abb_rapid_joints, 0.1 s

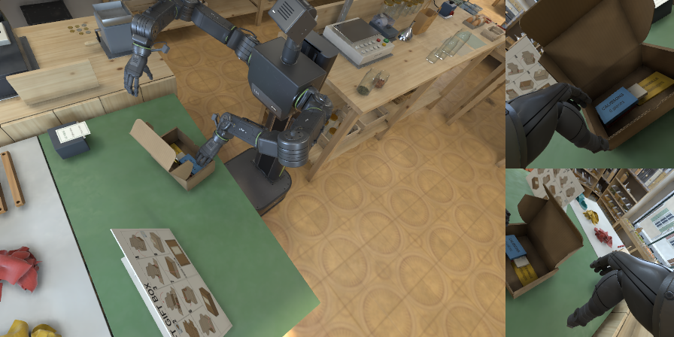R joints 125 62 -111 100 101 -64 12, 538 -276 303, -5 -1 -100, 90 43 -5, 81, tips 13 -10 103, 18 89 104, 3 90 105, -10 90 102, -23 88 86. L joints 109 25 -119 123 55 -66 118, 460 22 125, -3 -15 -99, -99 -10 5, 67, tips 12 1 104, 18 -78 105, 3 -78 106, -11 -79 102, -23 -78 91. Torso joints 692. Base. Camera 821 521 1036, -45 -31 -84, -75 64 16
T_ROB_R: MoveAbsJ [124.6,62.5,-110.6,100.0,100.9,-64.2,11.7], vmax, fine, tool0;
T_ROB_R: g_MoveTo 80.6;
T_ROB_R: Set_thumb [12.5,-10.2,102.9];
T_ROB_R: Set_index [17.7,89.5,104.0];
T_ROB_R: Set_middle [3.4,89.7,105.3];
T_ROB_R: Set_ring [-10.4,90.0,102.4];
T_ROB_R: Set_little [-23.4,87.9,85.7];
T_ROB_L: MoveAbsJ [109.0,24.8,-119.5,122.7,54.8,-66.1,118.3], vmax, fine, tool0;
T_ROB_L: g_MoveTo 66.8;
T_ROB_L: Set_thumb [12.1,1.2,104.1];
T_ROB_L: Set_index [17.9,-78.1,105.3];
T_ROB_L: Set_middle [3.1,-78.4,105.6];
T_ROB_L: Set_ring [-10.7,-78.9,102.3];
T_ROB_L: Set_little [-23.1,-77.7,90.8];
Set_torso [692.1];
Set_base [0.0,0.0,0.0];

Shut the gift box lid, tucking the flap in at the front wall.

T_ROB_R: MoveAbsJ [125.2,50.3,-109.0,93.0,102.5,-68.1,20.8], vmax, fine, tool0;
T_ROB_R: Set_thumb [12.6,-10.3,102.8];
T_ROB_R: Set_index [17.7,89.2,103.6];
T_ROB_R: Set_middle [3.3,89.4,104.9];
T_ROB_R: Set_ring [-10.3,89.9,102.4];
T_ROB_R: Set_little [-23.1,87.7,86.0];
T_ROB_L: MoveAbsJ [107.3,38.8,-120.3,124.4,52.9,-51.7,112.3], vmax, fine, tool0;
T_ROB_L: g_MoveTo 66.7;
T_ROB_L: Set_thumb [12.1,0.1,104.2];
T_ROB_L: Set_index [17.9,-78.4,105.2];
T_ROB_L: Set_middle [3.2,-78.9,105.6];
T_ROB_L: Set_ring [-10.7,-78.9,102.2];
T_ROB_L: Set_little [-23.2,-80.4,90.2];
Set_base [-0.1,0.0,0.0];
